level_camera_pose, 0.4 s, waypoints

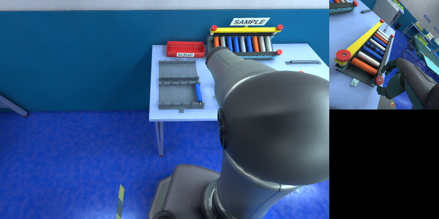R 278 498 367, 0 100 0, 100 0 -7, 41, tips 15 19 124, 23 74 125, 6 75 125, -10 40 66, -21 39 60. Base. Camera 573, 0 85 53, 100 0 0
R569625342500600500600500493041t500500500i500500500m500500500r500500500l500500500 B500500500

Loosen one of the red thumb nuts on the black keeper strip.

R569627342500600500600500493040i500499500 B499500500
